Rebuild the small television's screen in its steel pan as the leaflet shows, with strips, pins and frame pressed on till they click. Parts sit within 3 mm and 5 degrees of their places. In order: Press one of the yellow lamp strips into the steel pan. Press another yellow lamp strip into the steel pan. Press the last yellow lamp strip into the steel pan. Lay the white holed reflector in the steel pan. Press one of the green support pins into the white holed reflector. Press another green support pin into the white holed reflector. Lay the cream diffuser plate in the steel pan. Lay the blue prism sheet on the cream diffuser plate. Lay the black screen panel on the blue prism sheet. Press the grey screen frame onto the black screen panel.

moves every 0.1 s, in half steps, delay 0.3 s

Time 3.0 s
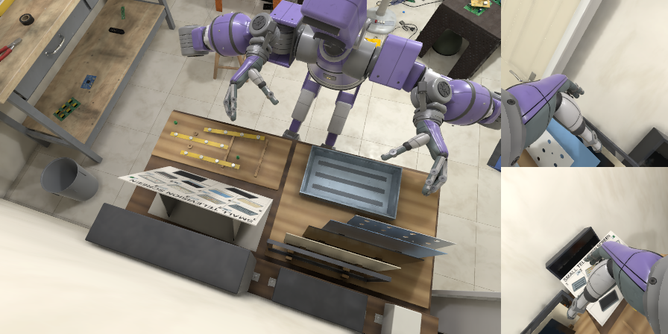C568 R490660358532535412406500466096t515488623i521606624m504606625r487607622e439677437 L581664311426531440445523580096t515512623i521394624m504394625r487393622e667692369

hold
R500496500 L500496500
R499486502e502496490 L500486500e492506486
R501472503e503490486 L502472501e485504482
R502460501e504476489 L502460501e482496479
R502450501e506468489 L499450502e474494471
R500442500499500502500e506460489 L499442502498500499500e471486470
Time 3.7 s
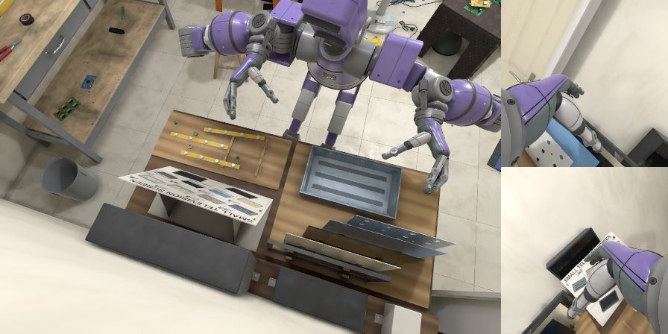C568 R490656358532535412406500466096t515488623i521606624m504606625r487607622e440676436 L581660312426531440445523580096t515512623i521394624m504394625r487393622e665692367

R500442500e507458494 L499442502e475478476
R500454500e504464500 L500454500e483476487
R501456503e504464501 L500456500499500502500e486474491
R501460503498500499500e503466503 L500460500e489474494
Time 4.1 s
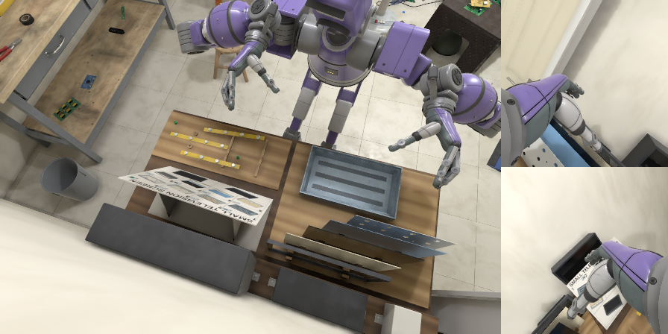C568 R490645358532535412406499466096t515488623i521606624m504606625r487607622e441668434 L581649312426531440445524580096t515512623i521394624m504394625r487393622e660689361

R500464500e503470503 L499464502e489476494
R500464500e503468503 L500464500e489476496
R500460500e505464504 L500460500e487472495
R500458500e504462506 L502458501e487472495
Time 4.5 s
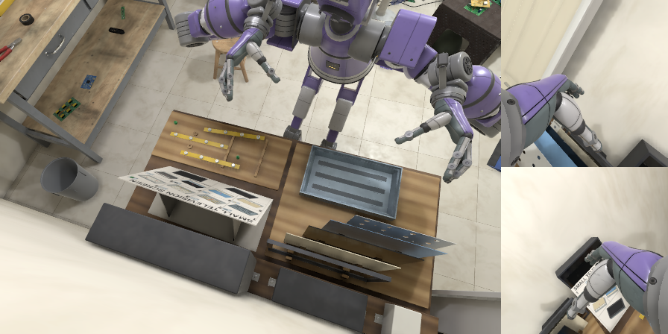C568 R491636358532534412406499466096t515488623i521606624m504606625r487607622e442661434 L581640312426530440444523580096t515512623i521394624m504394625r487393622e657684360

R500462500e504464506 L499462502e488474498
R501458503e506462507 L500458500e485472499
R500456500e507458509 L500456500e482472498
R499462497e506462513 L501462498e481476499
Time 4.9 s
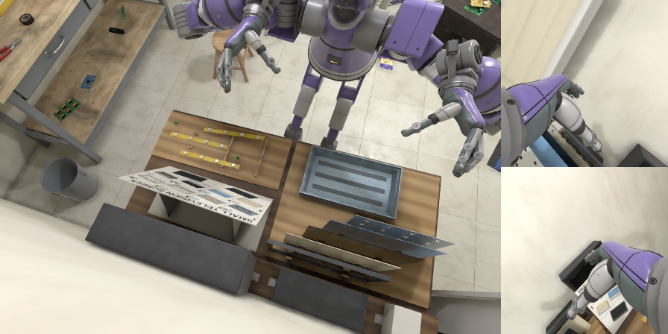C568 R491628358532534412406499466096t515488623i521606624m504606625r487607622e443653435 L581632312426530440444524580096t515512623i521394624m504394625r487393622e655678359

R499470497e506466513 L499468497e480482503
R499482497e505474517 L497480497503500499500e482492508
R498494495503500499500e503488510 L497494497e478506502
R498504495e502500501 L498504495e484512498
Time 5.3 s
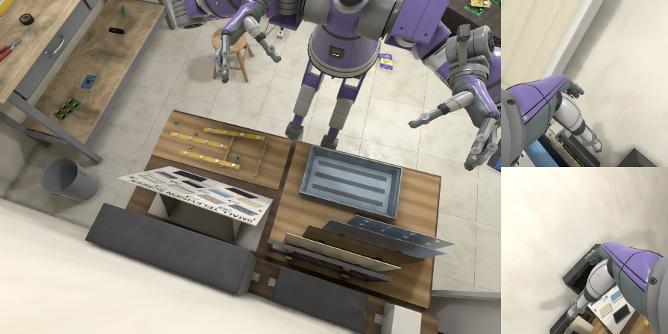C568 R491620358532534412406499466096t515488623i521606624m504606625r487607622e444645437 L581624312426530440444523580096t515512623i521394624m504394625r487393622e651673359

Re500506494 Le491510495
L502496501
hold
hold
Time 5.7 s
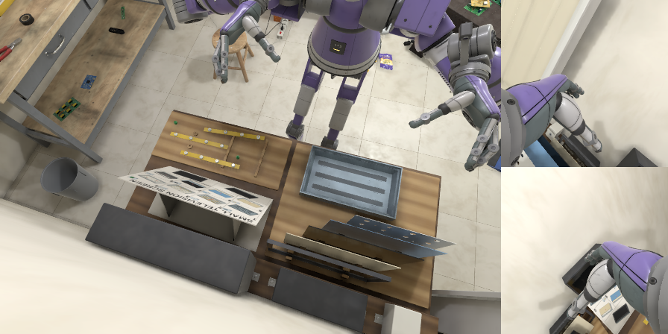C568 R490620357532535412406500466096t515488623i521606624m504606625r487607622e444645439 L580624311426531440445523580096t515512623i521394624m504394625r487393622e648675359

B501502506
B504506521
B508511537
B509513545
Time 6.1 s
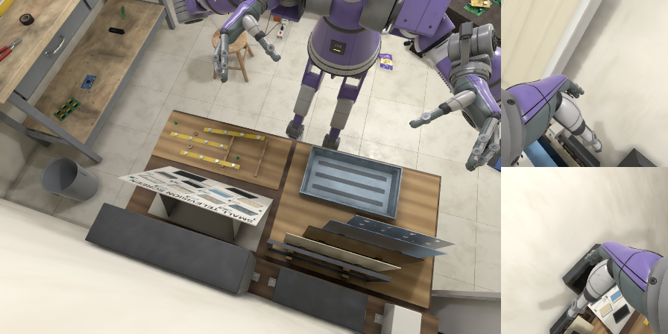C568 R490619357532535412406500466096t515488623i521606624m504606625r487607622e444644438 L581623311426531440445523580096t515512623i521394624m504394625r487393622e648675359

B509512541
B505507525
hold
hold
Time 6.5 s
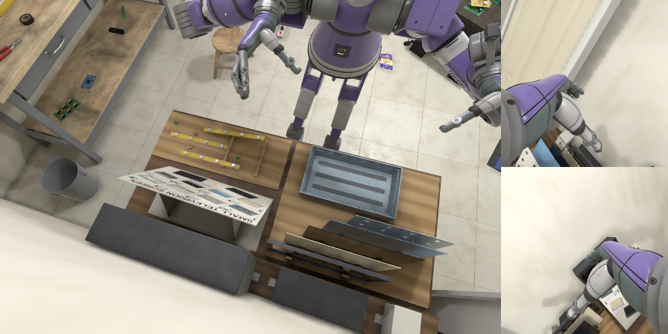C568 R505620343542535417411500455096t515488623i521606624m504606625r487607622e450644419 L600624308434531432436523573096t515512623i521394624m504394625r487393622e661675364

R496498505
hold
hold
hold
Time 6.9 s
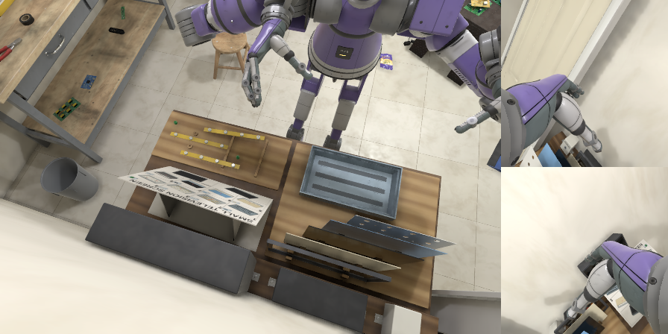C568 R506619343543535417411500454096t515488623i521606624m504606625r487607622e451644416 L602623309435531431435523572096t515512623i521394624m504394625r487393622e663675365

hold
hold
hold
hold
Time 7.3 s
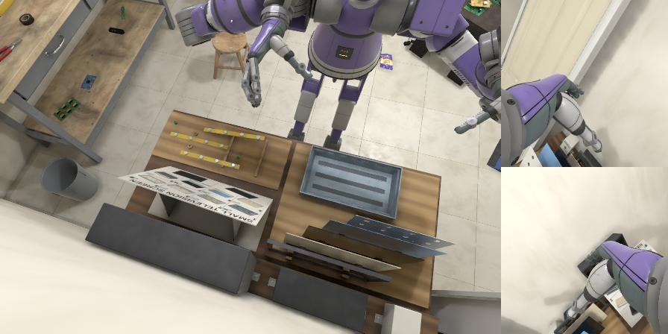C568 R507619343543535417411500454096t515488623i521606624m504606625r487607622e450644417 L602623309435531431435523572096t515512623i521394624m504394625r487393622e663675365

R500500500m500498500 L500500500
Ri498500500m500481499r500489501
Ri496500500m500456485r500458494
Ri495500500m502445462r502437467
Rm502460456r503450448
Ri498500500r502479458
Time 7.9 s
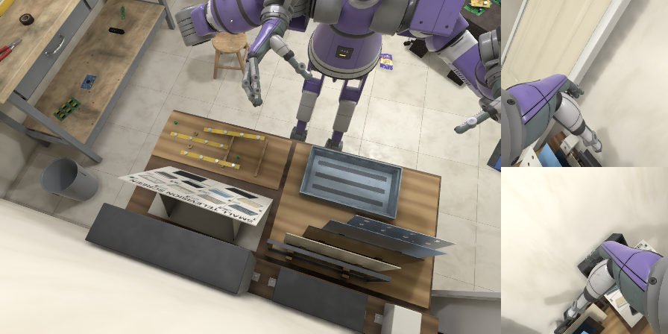C568 R507619343543535417411500454096t515488623i520606624m504593625r487599622e450644417 L602623309435531431435523572096t515512623i521394624m504394625r487393622e663675365

Rr501496480
Rm500499494r500499493
Rm500500495r500500495
Rr500501496
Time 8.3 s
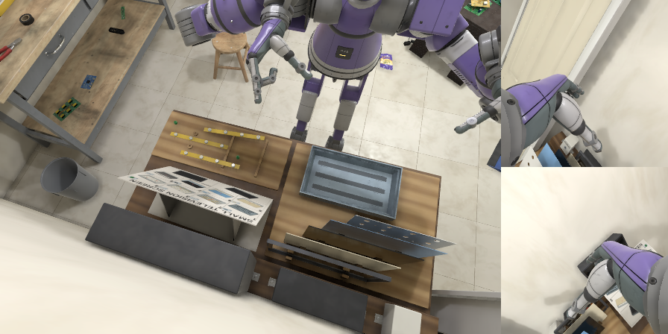C568 R507619343543535417411500454071t515488623i516605624m506544579r490540572e450644417 L602623309435531431435523572096t515512623i521394624m504394625r487393622e663675365

Li501500500r500511501
Li502500500m501500500r500542494
Li502500500m502500500r502563467
Lr503550448
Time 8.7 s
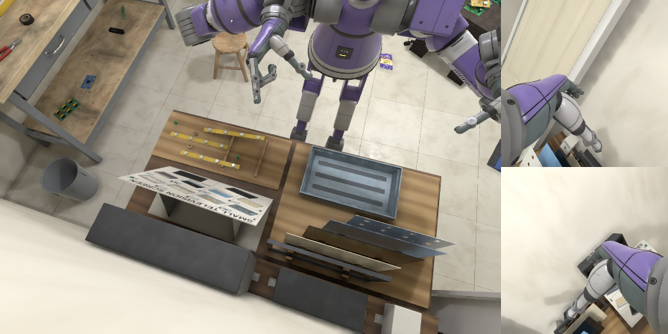C568 R507619343543535417411500454072t515488623i515606624m506544574r490540566e450644417 L602623309435531431435523572096t515512623i521394624m504394625r487396622e663675365

Lr502523456
hold
Lr500500492
Li500502501r500499496
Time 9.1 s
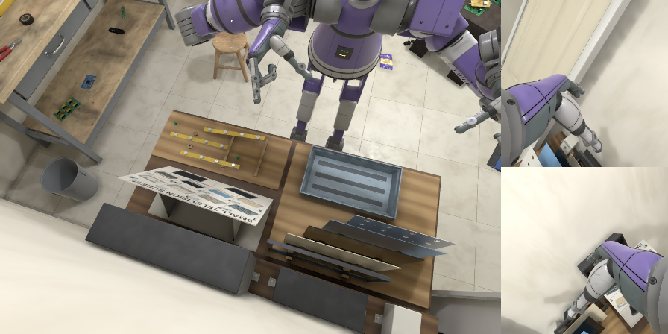C568 R507619343543535417411500454072t515488623i515606624m506544574r490540566e450644417 L602623309435531431435523572096t515512623i523394624m506394625r490460574e663675365

R508502501501496496500t500506501i500495501 L502502505503502499500t500494501i500509501m500506500
R521508501505488491500t500511501i500489501 L504504512505504498500t500489501i500514501m500512500
R538514501508476484500t500512501i500488501 L510508525511508493500t500488501i501512500m500512500
R554520503512466474500t500511499i500487495 L517516540519514490500t500487500i501510500m500512500
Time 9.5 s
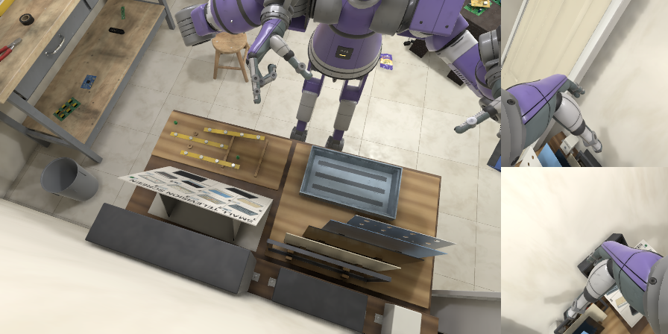C568 R507619343545535418412501453069t515489623i515604624m506544574r490540566e451645417 L602624309434531431435523573096t515511623i523398625m506395625r490460566e663675365

R561518508512460468500t500510494i500487487 L519520558522520487500t500488500i500511500m500512500
R564514513512458466500t500512486i500489485 L521522570521524482500t500487500i500511500m500512500e533488531
R561506518512458462500t500509485i499497492 L519524575520526480500t500487500i500511500m500512500e539484540
R557498523513460460500t500508494i500496498 L515524574517528476500t500489500i500512500m500512500e535488538
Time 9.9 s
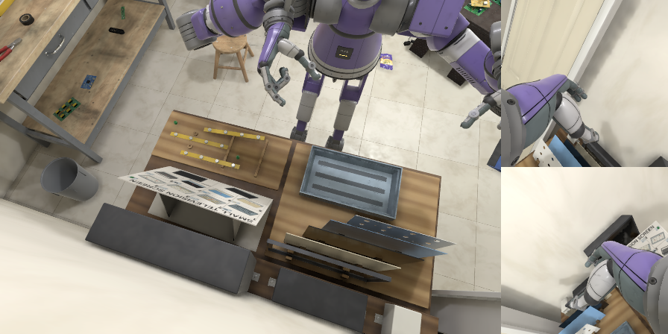C568 R516622344563533430423516438047t515503624i515587622m506544574r490540566e451647416 L605626316432541440441519579070t515496624i524412626m506410625r490460566e666673368

R552488528511462457500t500512500i502487495m500500497r500500497 L514526567513530475500t500490500i500506500m501511500e527494538
R544482531510464457500t500501499i500498500m501500500r500500499 L512528554510530474500t500493500i500506500m501505500e517504528
R535474532508466454500t500505496i500496499m500500499r500500498 L509532533505530474500t500498500m500504500e512510526
R527468531508466454500t500494497i499507501m500500502r500500502 L505536510503530474500t500501500i500501500m500501500e505518517
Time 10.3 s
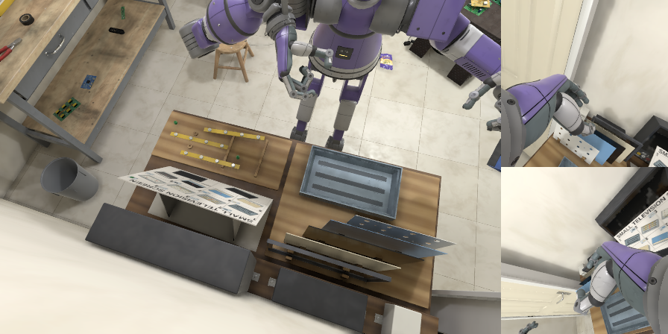C568 R531622350589513457456542421027t515518612i516575610m506544573r490540565e451656416 L609633333430560462463515592037t515480624i524428626m506427625r490460566e674672377

R518460532509468452500 L504542484498528471500t500494499i499504499m500505499r500500499
R510456531508470450500 L501550458493528472500t500498500i500500499m500501500r501500500
R498454529508474450500 L499560444491526473500t500495499i500503499m500503499r500500499
R487452529508476450500 L502568441491526473500t500501500i500498500m500498500r500500501
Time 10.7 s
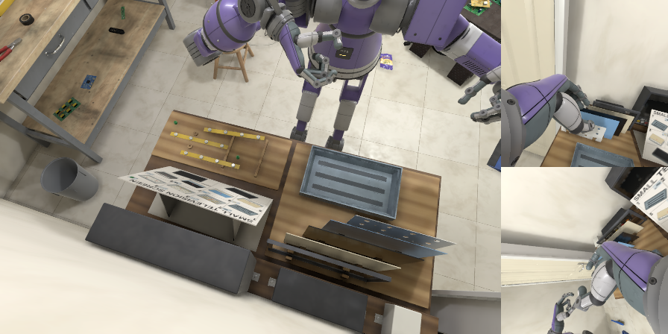C568 R538615356597487477488555417026t515518608i516576610m506543574r490540565e452662415 L610639338435572476484518597032t515478624i524430626m506430625r490460566e676674380

R477450528508476450500 L504576442490526471500
R468450524507476447500 L507582445490524471500i500498501
R458450521507478447500 L509588448488522470500
R448452519509480448500 L512596451488522470500
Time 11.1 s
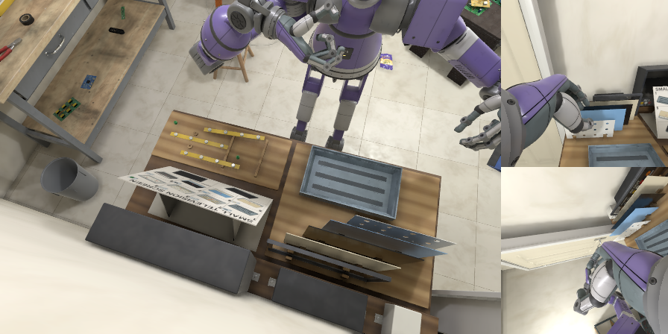C568 R535602364586450495528557423031t516515608i516579610m506544574r490540566e455674415 L611655325448584483510526596028t515474624i523431625m507431625r490460566e672684382

R438456518509482446500 L514602456488522468500
R429460514510482444500 L516604461490522469500
R419466511508482443500 L516606468491522467500
R414470509507484445500 L517608476491522467500
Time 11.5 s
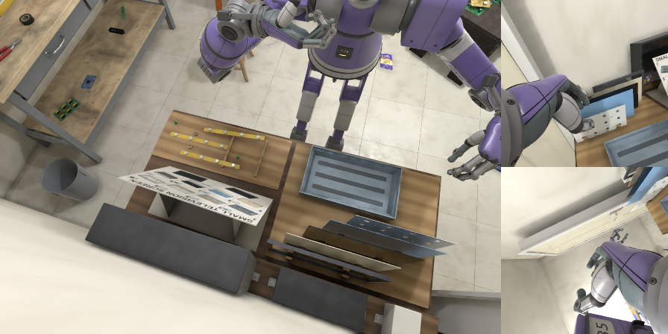C568 R524591369562421501559545432031t516515608i516579610m506544574r490540566e459683415 L614675315465592483531529591029t515475624i523430626m507430625r490460567e670692386

R408478507507484445500 L515602482492520469500
R401484508507484445500 L513596488493520472500
R398494505507486445500 L509574493495516479500
R392500505508486443500 L505552498497510486500e496512511
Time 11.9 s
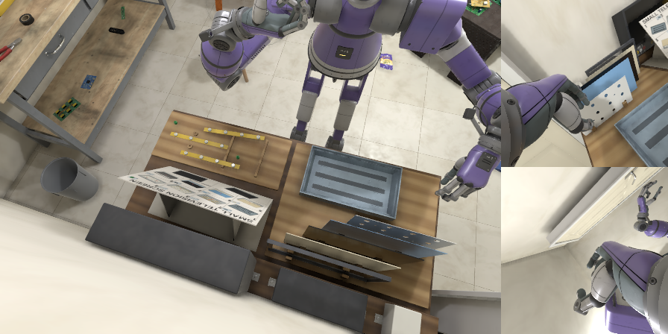C568 R504584371526403501580520443031t516515608i516579610m506544574r490540566e466693415 L618697309484597482551524582029t515475624i523430626m507430625r490460567e670696392

R388508504508486443500 L503528499499506491500e495508502
R385516505506488443500
R386526503506488444500
R384536502506488444500
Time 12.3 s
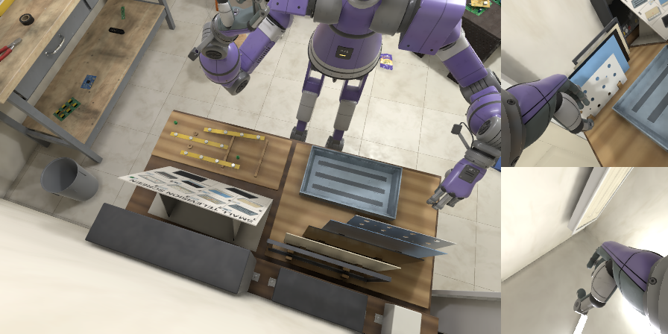C568 R480584372486401496587490452031t516515608i516579610m506544574r490540566e471701417 L620709308493598480561520577029t515475624i523430626m507430625r490460567e669698395

R383544504506490444500
R385550505506490443500
R387560507504490442500
R388568508504492444500
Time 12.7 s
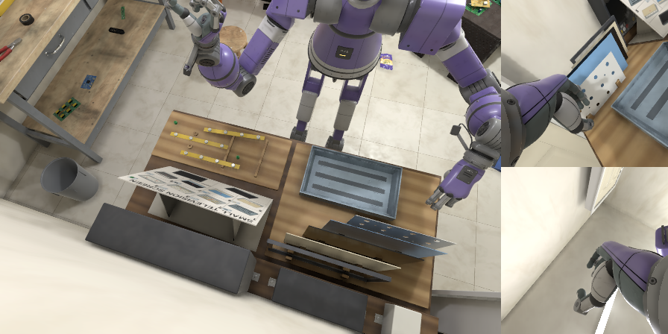C568 R454591372449415489580457458031t516515608i516579610m506544574r490540566e476707420 L620709308494598480561519577029t515475624i523430626m507430625r490460567e669698395

R390578509506494443500
R395584508507494441500
R402590511508496443500
R407598510510496444500
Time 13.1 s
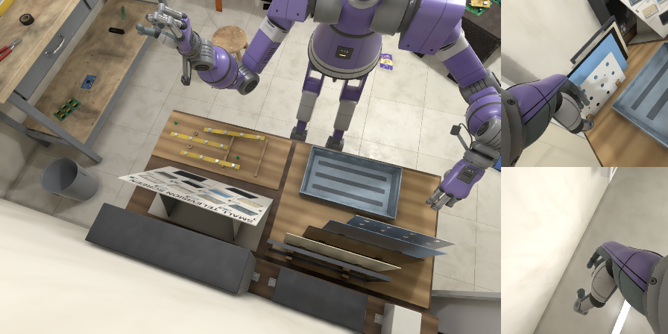C568 R429607374420443482559430460031t516515608i516579610m506544574r490540566e478712427 L620709308494598480561519577029t515475624i523430626m507430625r490460567e669698395

R415604511511496442500
R426608511513496443500
R434614512516498444500
R444616513518498445500e481490568
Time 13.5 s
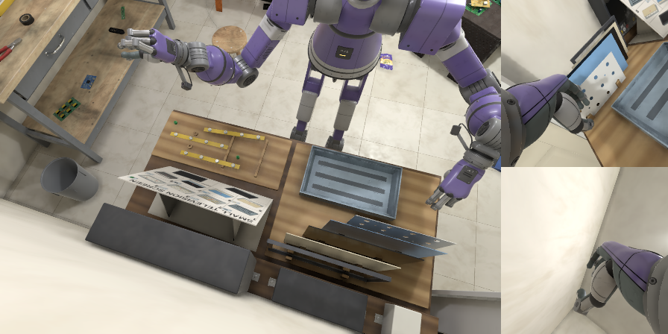C568 R409628376405480477528414457031t516515608i516579610m506544574r490540566e477714438 L620709308494598480561519577029t515475624i523430626m507430625r490460567e669698395

R456618516520496446500
R467618515522496446500
R479618516524494447500
R491614518526492448500
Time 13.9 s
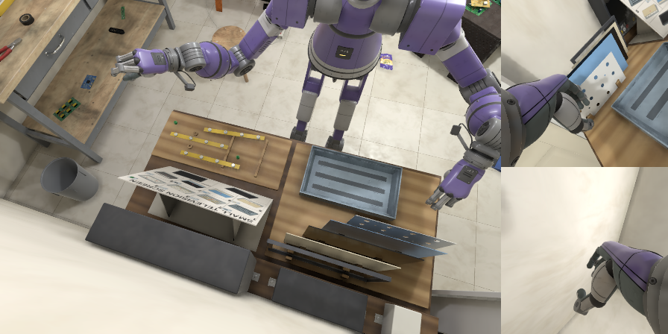C568 R397654379406521475495415447031t516515608i516579610m506544574r490540566e473712452 L620709308494598480561519577029t515475624i523430626m507430625r490460567e669698395

R505612521528490448500
R515608523529488451500
R527600525528484453500
R537596526528482453500
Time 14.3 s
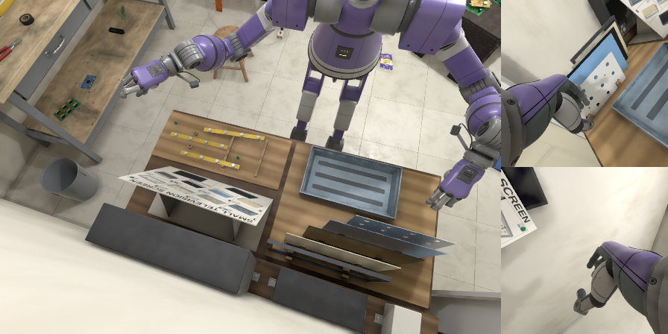C568 R395680383423559477469434432031t516515608i516579610m506544574r490540566e470708465 L620709308494598480561519577029t515475624i523430626m507430625r490460567e669698395

R547586528525476454500
R558578528523472455500
R566562529520466458500
R573550529514460461500
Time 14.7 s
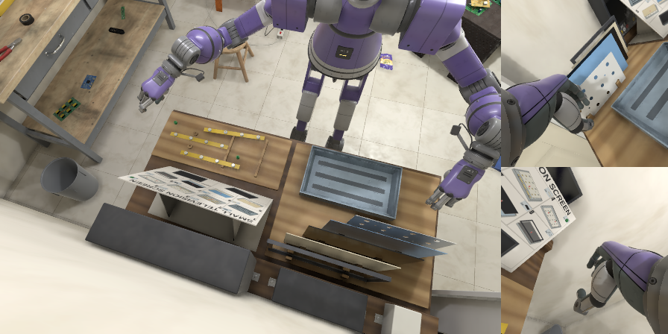C568 R402699387446582483461457418031t516515608i516579610m506544574r490540566e469704473 L620709308494598480561519577029t515475624i523430626m507430625r490460567e669698395

R575534521508456467500e507492526
R573520510498454476500
R564512500493456485500
R550506497493466491500
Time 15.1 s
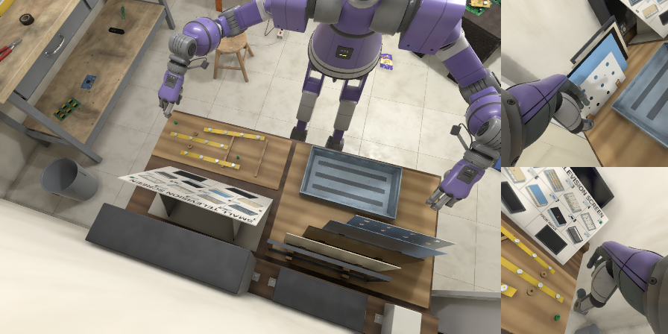C568 R418712394476596484475478406031t516515608i516579610m506544574r490540566e469699482 L620709308494598480561519577029t515475624i523430626m507430625r490460567e669698395

R529502498496480494500
hold
R501500498
R499500497498500499500
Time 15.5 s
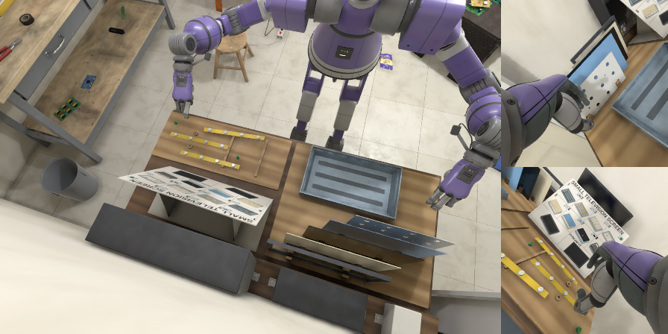C568 R431714394491597476500476403031t516515608i516579610m506544574r490540566e471700485 L620709308494598480561519577029t515475624i523430626m507430625r490460567e669698395

R500500500
hold
R500500500
hold
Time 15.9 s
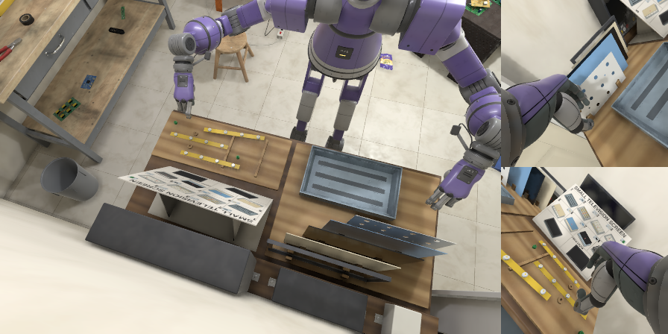C568 R431714393492596475501475403031t516515608i516579610m506544574r490540566e471700485 L620709308494598480561519577029t515475624i523430626m507430625r490460567e669698395

hold
Rt500500499i500500499
R504502500499496502500t501506498i501495498
R511506500499492502500t502511498i502489498
R520512499498484506500t501511499
R527516497497476508500t500507498i501494498m500500499r500500499
R534518495497470509500t499496500i500499500m501500500r500500499
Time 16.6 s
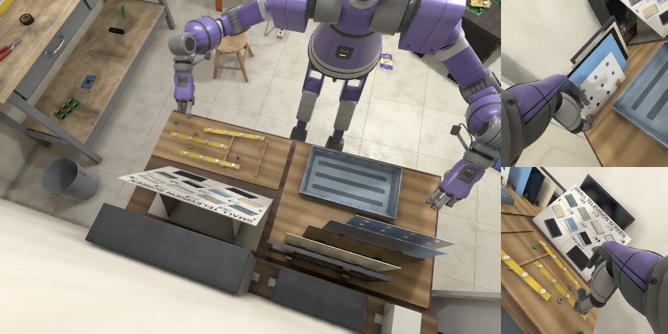C568 R432715393492596475503475403027t516518607i516576608m506544574r490540566e472700485 L620709308494598480561519577029t515475624i523430626m507430625r490460567e669698395

R540522496496466511500t500497500i500499501m501500500r500499500
R543522494495464513500t501499501m500500501r500500501
R541522494495464513500t501503500m499500500
R541522494495464513500t500503499i500496499
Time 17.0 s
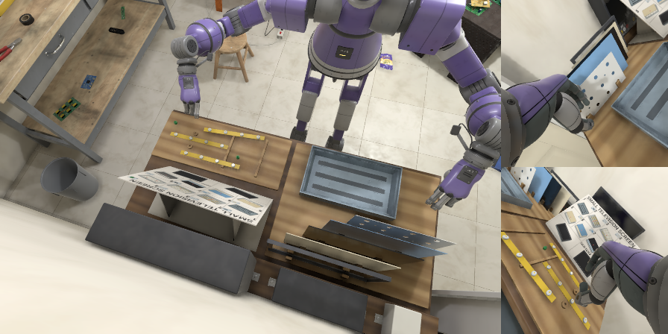C568 R436717393491596472518474405015t516525606i517568607m506544574r490540566e473701485 L620709308494598480561519577029t515475624i523430626m507430625r490460567e669698395

R540522496495466513500t501513495i502487494m500500497r500500497
R540522496498466512500t500501500i500501500m501500500r500500499
R540522496498464512500t500499501m500500501
R539520493500464511500i499507503
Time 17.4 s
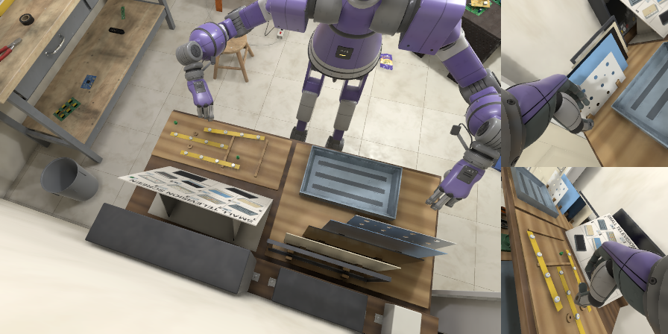C568 R446722391490593465547474416013t517526606i518565607m506543574r490540566e475703486 L620709308494598480561519577029t515475624i523430626m507430625r490460567e669698395

R541520494503464510500r500500501
R541520494507464511500
R541520494507464511500
R541520494505464508500
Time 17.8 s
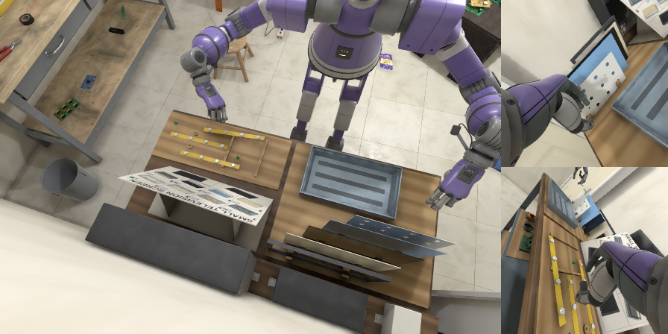C568 R454726390491592462567477429012t517528606i518567608m506543574r490540565e474703485 L620709308494598480561519577029t515475624i523430626m507430625r490460567e669698395

R541522494505464508500
R541524494505464510500
R541524494505464510500
R536520494504468508500
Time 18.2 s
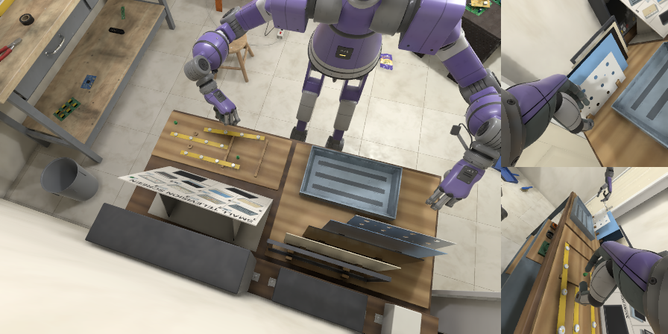C568 R463731388494593464586486451013t517527606i518567608m506543574r490540566e469700481 L620709308494598480561519577029t515475624i523430626m507430625r490460567e669698395

R532518493502472505500
R523512496502480505500
R514508497501486503500
hold
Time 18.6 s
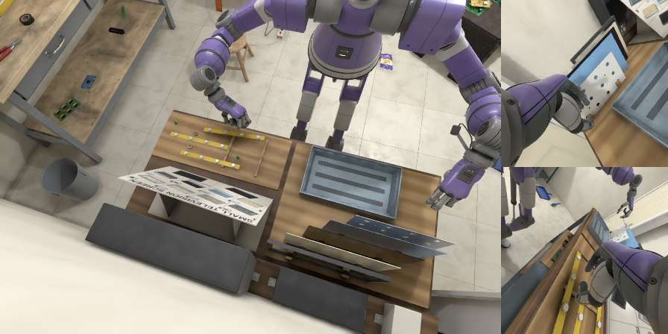C568 R471736387496594465595494471013t517527606i518567608m506543574r490540566e466699477 L620709308494598480561519577029t515475624i523430626m507430625r490460567e669698395

R502502501
hold
hold
hold
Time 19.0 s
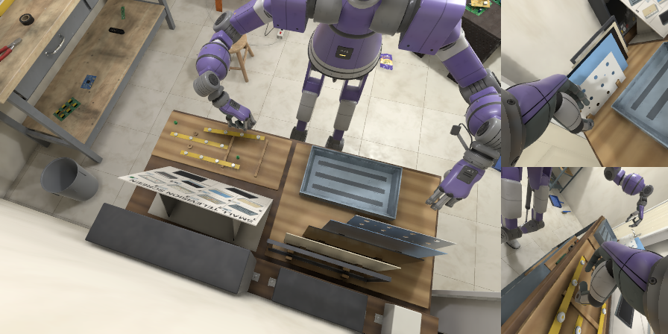C568 R474738386497594466598496481013t517527606i518567608m506543574r490540566e465699475 L620709308494598480561519577029t515475624i523430626m507430625r490460567e669698395

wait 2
R501502498504500500500
R500504496509500499500
R498508493516500497500
R498514493523500496500
R497518490527500495500
